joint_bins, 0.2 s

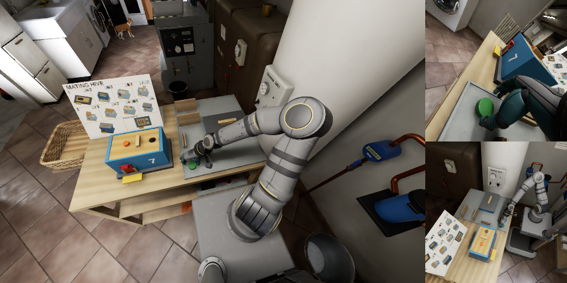R joints 54 38 69 137 -10 9 -56, 352 163 49, 0 0 -100, 34 94 0, 52, tips 13 7 104, 17 71 105, 3 71 105. Torso joints 533. Base. Camera 10 141 695, 56 -14 -82, -24 -97 0

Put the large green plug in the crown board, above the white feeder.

120 132 118 127 125 122 127 167 128 128 128 128 128 128 128 128 128 128 128 128 128
